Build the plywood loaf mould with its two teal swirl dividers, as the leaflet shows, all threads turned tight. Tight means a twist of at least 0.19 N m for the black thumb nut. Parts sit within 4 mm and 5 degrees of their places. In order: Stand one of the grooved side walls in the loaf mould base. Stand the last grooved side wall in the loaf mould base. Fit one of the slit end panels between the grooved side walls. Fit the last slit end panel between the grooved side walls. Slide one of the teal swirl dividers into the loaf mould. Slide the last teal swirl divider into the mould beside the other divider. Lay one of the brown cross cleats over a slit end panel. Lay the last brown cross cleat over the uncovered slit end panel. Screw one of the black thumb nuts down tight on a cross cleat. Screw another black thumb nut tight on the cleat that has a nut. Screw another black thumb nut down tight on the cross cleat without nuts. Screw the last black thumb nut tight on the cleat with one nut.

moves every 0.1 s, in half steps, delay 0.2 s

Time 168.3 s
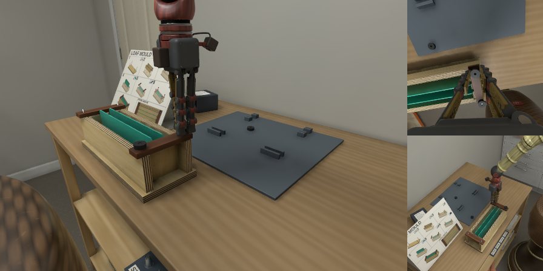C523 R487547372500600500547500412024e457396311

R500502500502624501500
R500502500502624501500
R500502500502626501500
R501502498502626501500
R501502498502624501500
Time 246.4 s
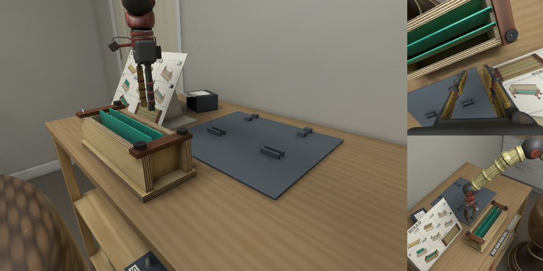C523 R459549424500600500454500589042e447413341

R549532481501434498500
R549530481501434498500
R547526480501438498500
R542522484501446498500
R531518485500458500500
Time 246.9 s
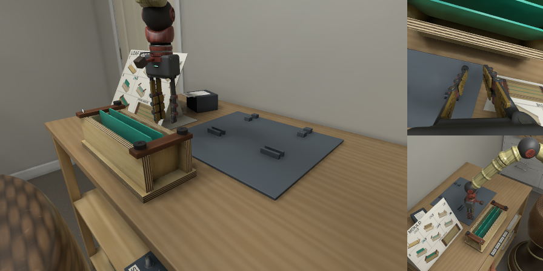C523 R472559419500600500411500546042e454417343

R520512490500472500500
R512504494501484498500
R506500495501490498500
hold
hold
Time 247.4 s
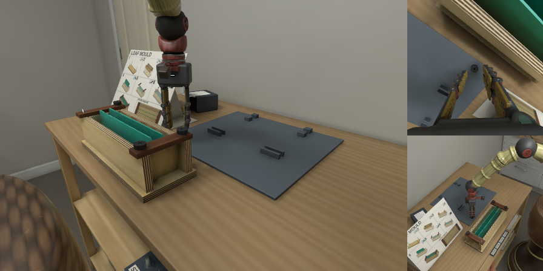C523 R479564417500600500401500514042e458420343

hold
R501514498
R500530500
R500542500
R500540500
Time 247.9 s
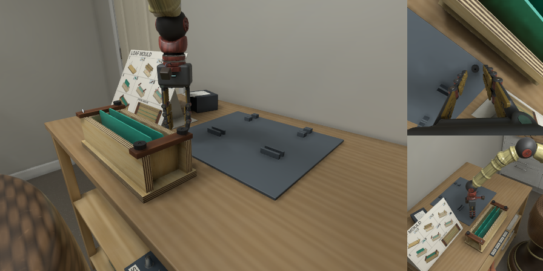C523 R480565417500600500401500512042e459420344

R500532497
R500518497
R500504497
hold
R500496497500500500500
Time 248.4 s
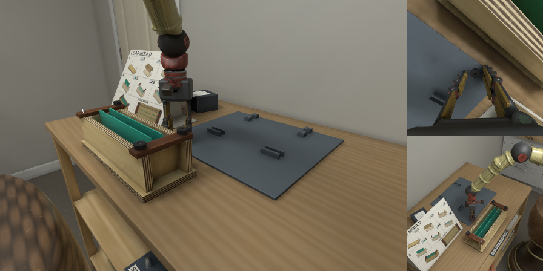C523 R480575417500600500401500512042e460427348

hold
R500496497500500500460
R500496497500500500460
R500496497500500500460
hold
hold
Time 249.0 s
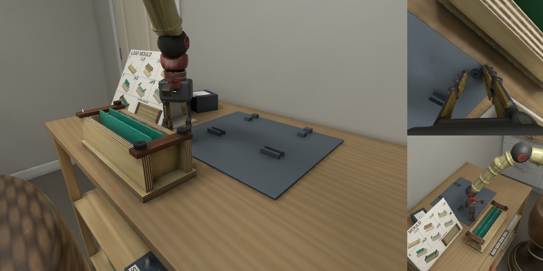C523 R480575417500600500401500512042e460427348

R500496497500500500462
hold
hold
hold
hold
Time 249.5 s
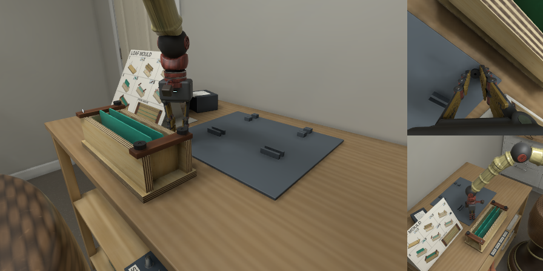C523 R480575417500600500401500512024e460427348

hold
hold
R501474496
R500450497
R497420498501498498500
R488410493500492500500
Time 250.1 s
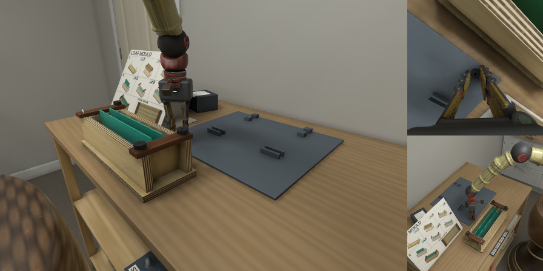C523 R480574417500600500401500512024e460426347

R470412493500474500500
R452426495497456500500
R438438494497444500500
R434446496500438500500
R430462494500436500500
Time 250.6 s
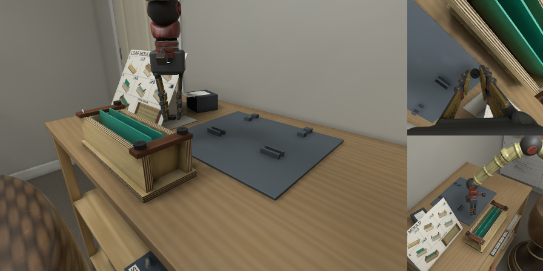C523 R474553416500600500400500494024e454413339

R432474492500436500500
R432480492499436502500
R432482492499438502500
R430484494500438500500
R429486492500436500500
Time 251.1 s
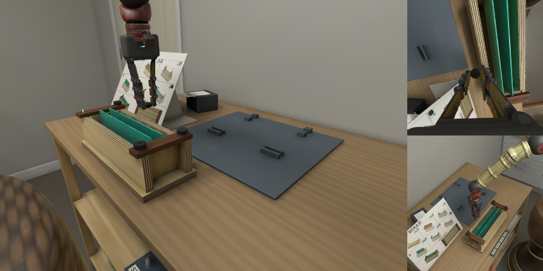C523 R456544416501600500420501441024e445407334

R430490491499436502500
R432492492499436502500
R430492494502438501500
R430492494502438501500
R432492492500436500500
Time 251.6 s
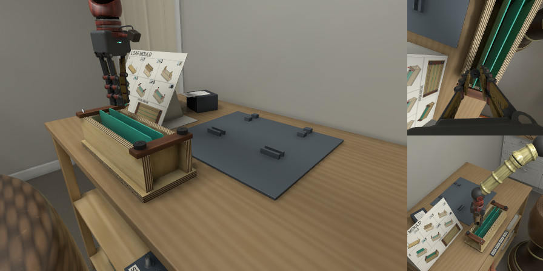C523 R438542415501600500466500406024e436405333

R432492492499436502500
R430492494499436502500
R432494495500438500500
R438498494502442501500
R446500493502450501500
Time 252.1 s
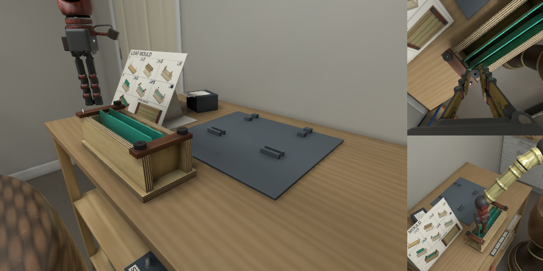C523 R419541414500600500523499403024e428405332

R460500493499464502500
R475500494499476502500
R485500497500486500500
R492498497502492501500
R495496496
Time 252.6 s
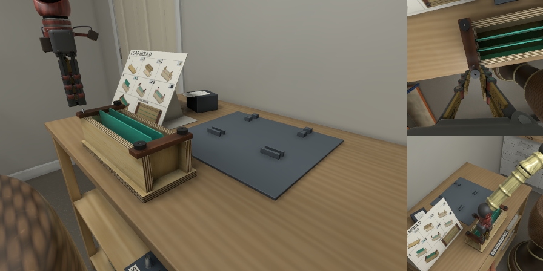C523 R407542413500600499560499420024e423405332

hold
hold
hold
R508502506500496500500
R516506512500494500500
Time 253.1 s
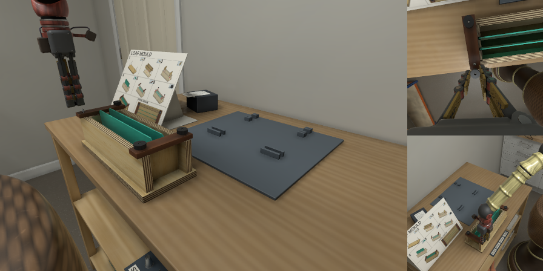C523 R405542413500600500562500422024e422405332

R518506513500494500500
R513502509
R506502502501498498500
R501506496501496498500
R498506496501484498500
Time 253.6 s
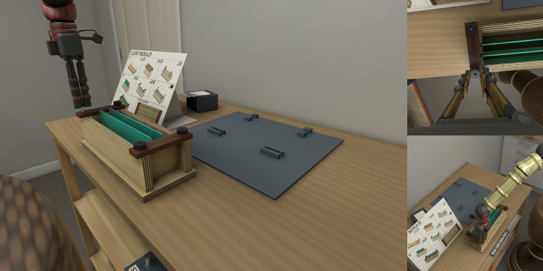C523 R409544416500600500565500424024e423407334

R500504497500468500500
R501504496500444500500
R501504496500424500500
R501502496500408500500
R500500497500406500500
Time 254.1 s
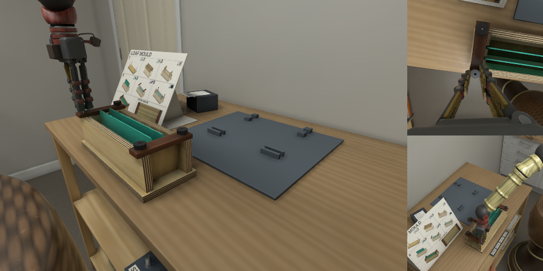C523 R409546416500600500585500448024e423408335

R500498497500438500500
hold
hold
hold
hold
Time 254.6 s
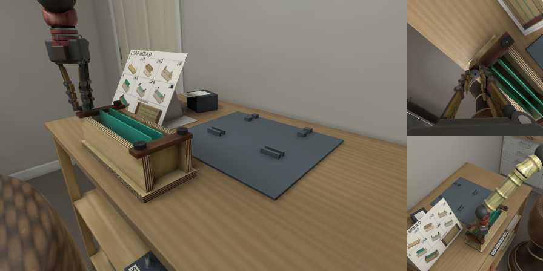C523 R409547416500600500600500498024e423409336

R500500497
R500502497500508500500
R500502497500550500500
R498500499502594501500
R498500499502618501500
R498500499500624500500
R498500499500626500500
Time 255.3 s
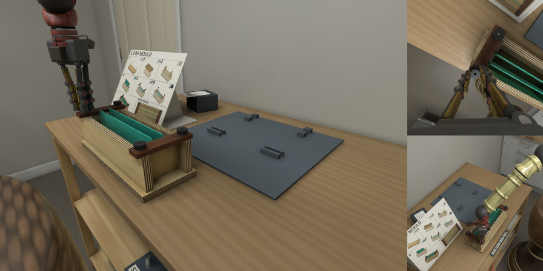C523 R409547416500600500594500465024e423409336

R498500499502626501500
R498500499502624501500
R500500500500624500500
R500500500502624501500
R500500500502626501500
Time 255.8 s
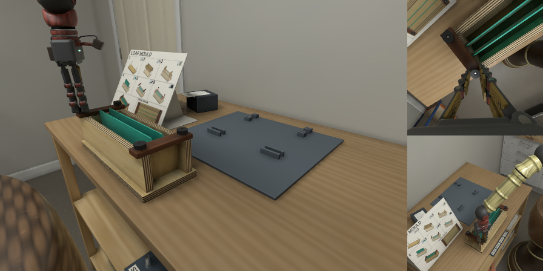C523 R409547416500600500509500400024e423409336

R501500498502626501500
R501500498502624501500
R501500498500624500500
R501500498500626500500
R501500498502626501500
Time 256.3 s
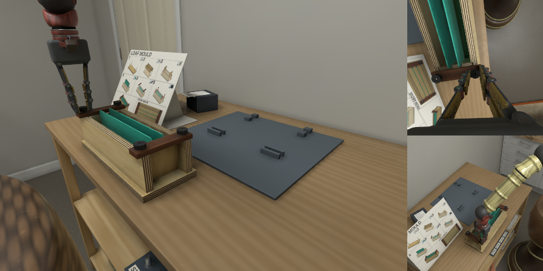C523 R409547416500600500414500449024e423409336

R501500498502624501500
R500500497500624500500
R500500497500626500500
R500500497503626500500
R500500497503624500500
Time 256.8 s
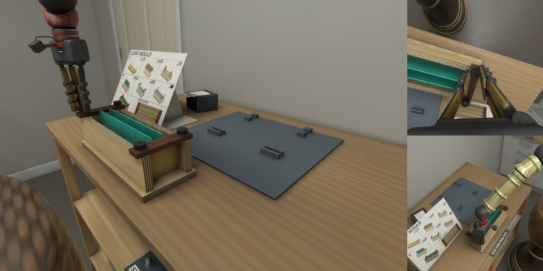C523 R409547416500600499417500555024e423409337

R500500497500624500500
R500500497502626501500
R500500497502626501500
R500500497500624500500
R500500497500624500500
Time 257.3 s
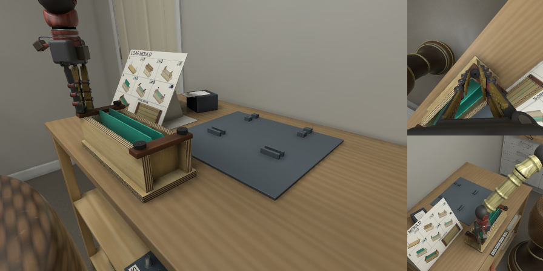C523 R409547416500600500514500599024e423409336

R500500497502616501500
R500500497502576501500
R500500497500530500500
hold
hold
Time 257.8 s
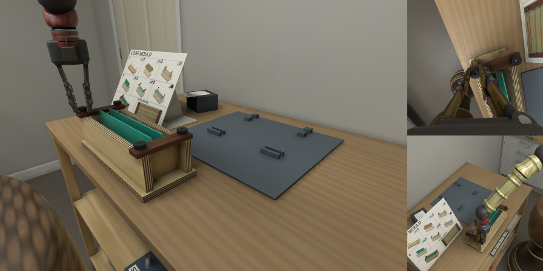C523 R409547416500600500590500543024e423409336

R500500497500500500510
hold
hold
hold
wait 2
R501494496503492500500
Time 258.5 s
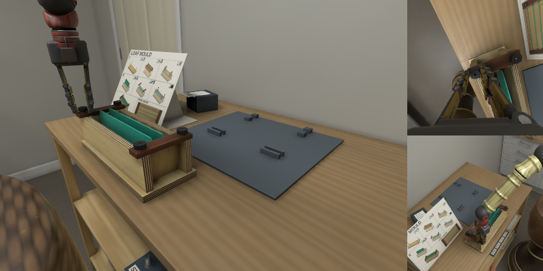C523 R409548416500600499591500541033e423410336

R501494496501450498500
R500496497500406500500
R498496499500382500500
R500496497500378500500
R500494497500378500500
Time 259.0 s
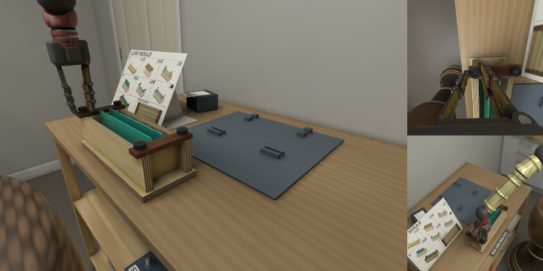C523 R409548416500600500564500577034e423409336

R501496496500378500500
R500496497500376500500
R500496497500376500500
R500494497500376500500
R501496498501378498500
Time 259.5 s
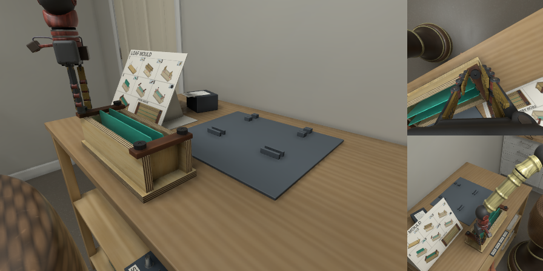C523 R409548416500600500459500591034e423409336

R500496497501378498500
R500496497500378500500
R500494497500376500500
R501496498500376500500
R501496496501378498500
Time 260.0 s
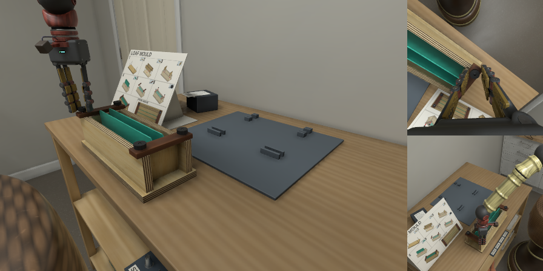C523 R409547416500600500400500503034e423409336

R501496496501378498500
R498494496500376500500
R500496497498376499500
R501496498500378500500
R500496497500378500500
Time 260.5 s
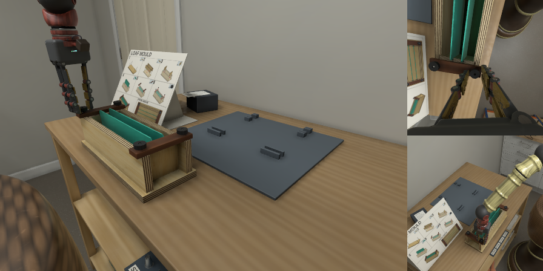C523 R409547416500600500455500411034e423409336

R500494497501378498500
R500496497501376498500
R500496497500376500500
R500496497500378500500
R500496497500378500500
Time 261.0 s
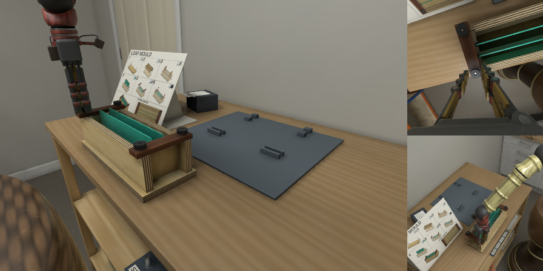C523 R409547416501600500560500420034e423409336

R500496497500384500500
R500496497500426500500
R500494497500472500500
R501496496
hold
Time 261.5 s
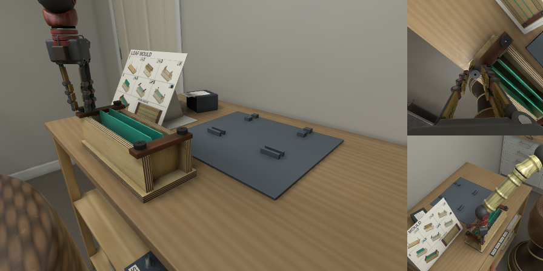C523 R409547416500600500600500496034e423409336

hold
hold
R500496497500500500466
hold
hold
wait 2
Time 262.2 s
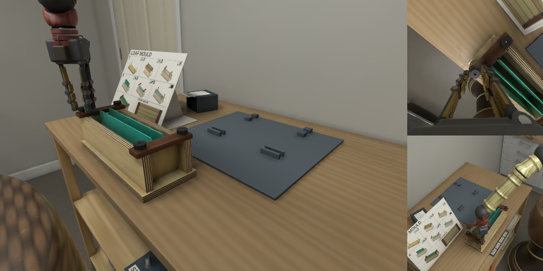C523 R409547416500600499600500497032e423409336

hold
hold
hold
R501496496502528501500
R500496497502576501500
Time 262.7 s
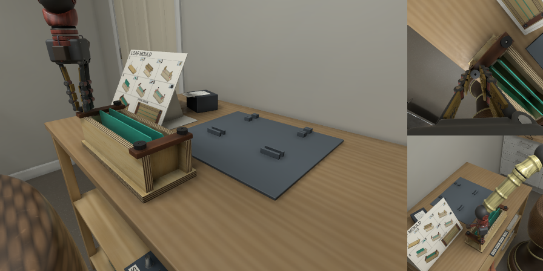C523 R409547416500600499600500497024e423409336

R500496497500610500500
R500496497500620500500
R500496497500622500500
R500496497500624500500
R500496497502624501500
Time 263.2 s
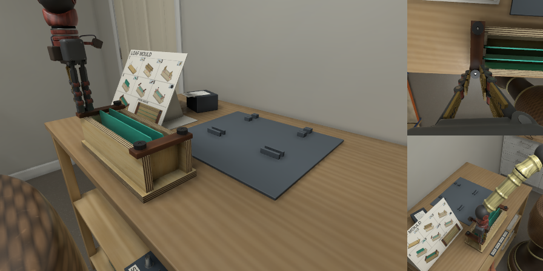C523 R409547416500600500568500426024e423409336

R498496496502624501500
R498496496502624501500
R498496496502624501500
R500496497502624501500
R498496499502624501500
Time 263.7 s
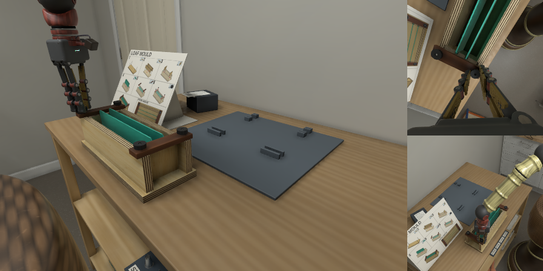C523 R409547416500600500462500407024e423409336

R498496499502624501500
R498496499502622501500
R498496499502622501500
R498496499502624501500
R498496499502624501500
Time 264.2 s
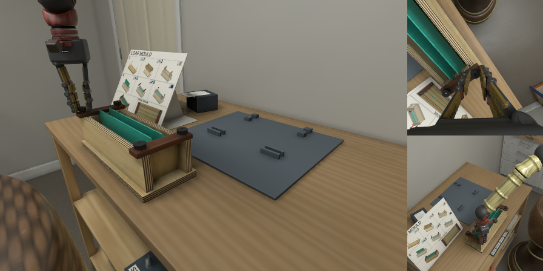C523 R409547416500600500400500494024e423409336

R498496499502624501500
R498496499502624501500
R500496500502624501500
R500496500502624501500
R501496498503624500500
